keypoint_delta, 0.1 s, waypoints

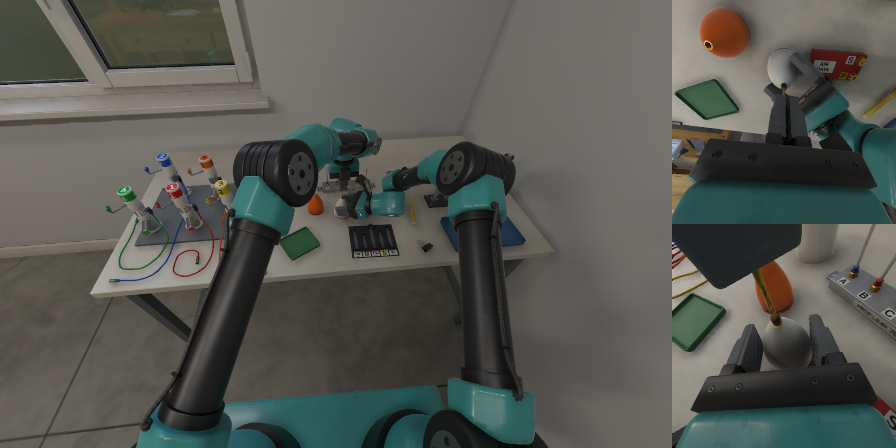R 26 691 701, -88 34 34, 36 0 93, 58. L 24 594 703, 0 100 1, 99 0 13, 3. Camera 739, 0 75 66, 100 0 0

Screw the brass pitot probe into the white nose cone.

R501499501503501507496501491 L499500500496500498505500500
